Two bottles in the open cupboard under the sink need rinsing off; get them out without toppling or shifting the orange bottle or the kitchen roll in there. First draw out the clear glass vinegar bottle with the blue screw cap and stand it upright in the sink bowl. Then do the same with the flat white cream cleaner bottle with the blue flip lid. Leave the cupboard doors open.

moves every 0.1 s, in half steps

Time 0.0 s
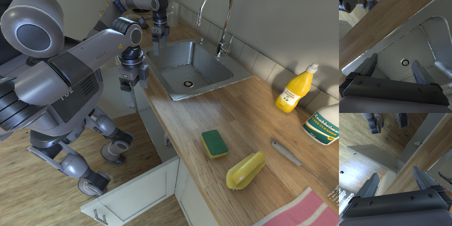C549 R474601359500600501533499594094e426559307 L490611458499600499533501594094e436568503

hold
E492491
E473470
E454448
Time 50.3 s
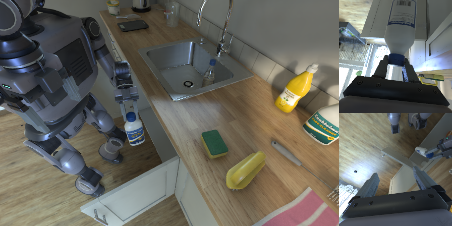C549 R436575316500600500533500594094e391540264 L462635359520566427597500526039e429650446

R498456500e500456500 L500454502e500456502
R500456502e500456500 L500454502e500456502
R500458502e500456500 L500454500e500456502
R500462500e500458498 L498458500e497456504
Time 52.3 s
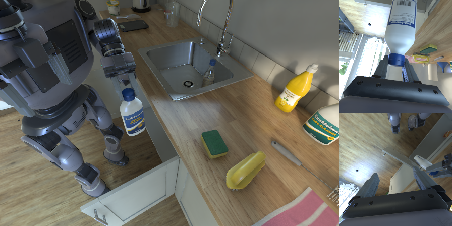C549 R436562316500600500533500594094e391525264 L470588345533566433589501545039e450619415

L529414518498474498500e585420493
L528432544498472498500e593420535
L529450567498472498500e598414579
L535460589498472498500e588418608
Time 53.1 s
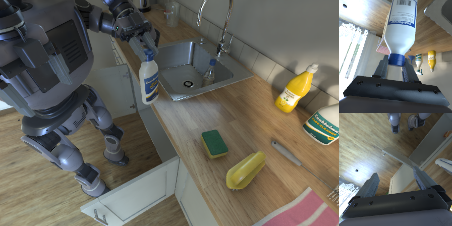C549 R436563316500600500533500594094e391525263 L487571375554565447570500571039e479588446

L566478595500492498500e489446647
R498498500 L567480593e469450641
L569484592500498498500e457470620
L570492590500498498500e452492596
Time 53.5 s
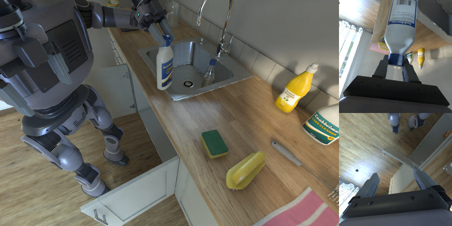C549 R436562316500600500533500594094e390525263 L502568394555565448568500573039e474580474

L570502588
L570514586e452514564
L567526583e452518554
L562546576e449516551
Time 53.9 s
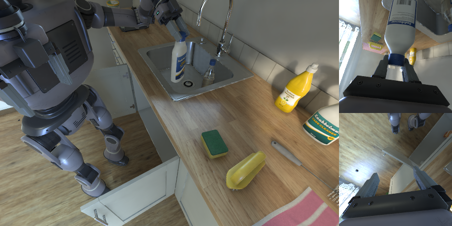C549 R436562316500600500533500594094e390526263 L517573411556565448568500573039e464582489

L558560567
L548578555
L540588545502500500500
L530598535
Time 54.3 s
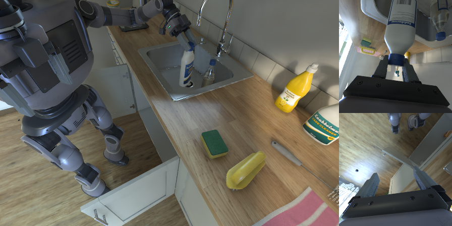C549 R436562316500600500533500594094e390525263 L527590421556564448568500573039e453585498

L523602527500500500500
L514604519
L510600512
L505586507
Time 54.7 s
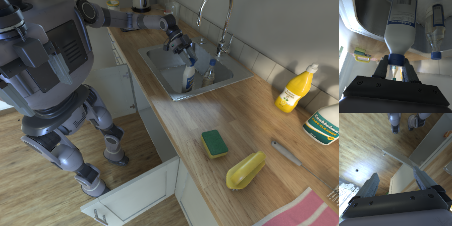C549 R436562316500600500533500594094e390525263 L531612425557564448568500574039e447590501

L502570502
L500552502
L498540500
L498530500
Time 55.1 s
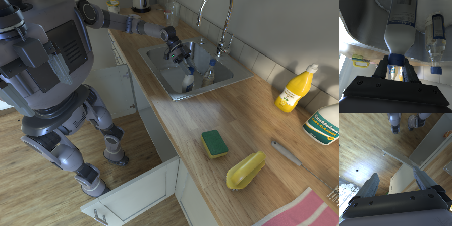C549 R436562316500600500533500594094e390525263 L531624426556564448568500574039e445594500

L498526500
L498512500
L498502502
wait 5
L498494500
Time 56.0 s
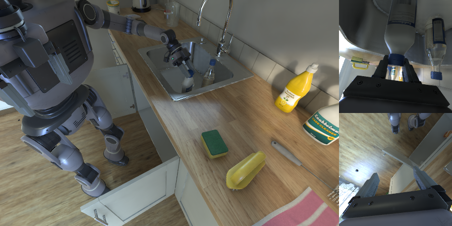C549 R436562316500600500533500594094e390525263 L531627426556564448568500574039e444595500

hold
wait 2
L500498500500502500537
hold
hold
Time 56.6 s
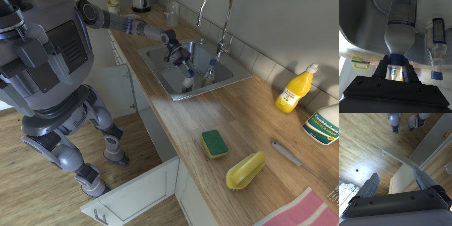C549 R436562316500600500533500594094e390525264 L531627426556565448568500573039e444595500

hold
hold
hold
hold
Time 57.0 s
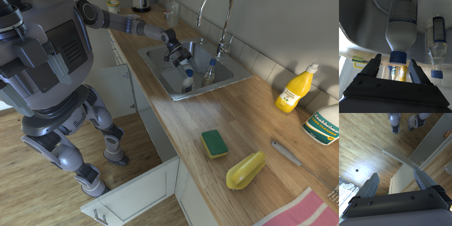C549 R436562316500600500533500594094e390525263 L531626426556564448568500573076e444595500

hold
L493494505
L485478511
L475462522500500500503
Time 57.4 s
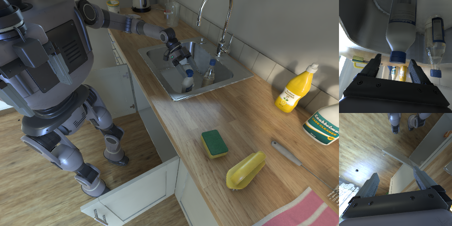C549 R436562316500600500533500594094e390525263 L530624427556564448568500573076e443593501

L468452528
L468448526500500500505
L473450521
L479456514e485432522
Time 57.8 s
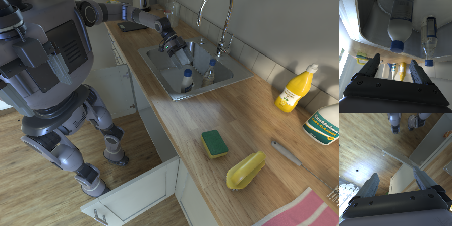C549 R436562316500600500533500594094e390525263 L524614432556564448568500573081e439578509

L479456512e482482511
L479452514e476520505
L480450518500500500503e477532502
L487454516e485518501
